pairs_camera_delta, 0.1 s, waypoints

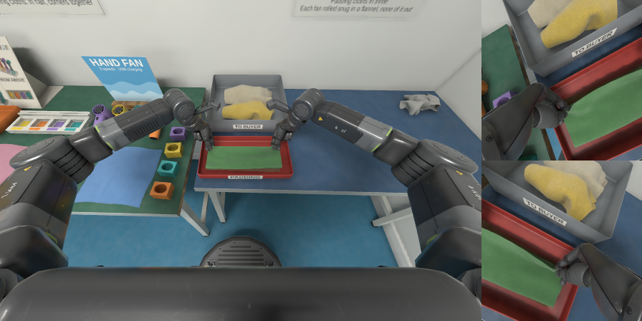R 139 -53 675, -21 85 49, 0 -50 87, 0, tips 18 51 123, 25 57 127, 5 35 117, -10 42 56, -22 42 51. L -123 -53 676, 21 84 49, -1 51 -86, 0, tips 17 -49 122, 26 -53 127, 5 -37 119, -10 -43 56, -22 -42 51. Base. Head 0 55. Camera 1373, 0 -54 -84

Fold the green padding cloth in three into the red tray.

R: position x=+0 y=+1 z=+2 rotation rx=-0.7 ry=+0.1 rz=+0.0 grip=+1 thumb thumb_x=+3 thumb_y=+36 thumb_z=-22 index index_x=-6 index_y=-25 index_z=-11 middle middle_x=+0 middle_y=-2 middle_z=-2 ring ring_x=+0 ring_y=+0 ring_z=+0 little little_x=+1 little_y=-1 little_z=+1 | L: position x=+0 y=-1 z=+1 rotation rx=-0.4 ry=-0.1 rz=+0.0 thumb thumb_x=+4 thumb_y=-31 thumb_z=-19 index index_x=-8 index_y=+23 index_z=-11 middle middle_x=-1 middle_y=+6 middle_z=-4 ring ring_x=+0 ring_y=+0 ring_z=+0 little little_x=+1 little_y=+1 little_z=+0 | base forward=+0 left=+1 turn_left=+0.0 | head pan=+0.0 tilt=-0.2
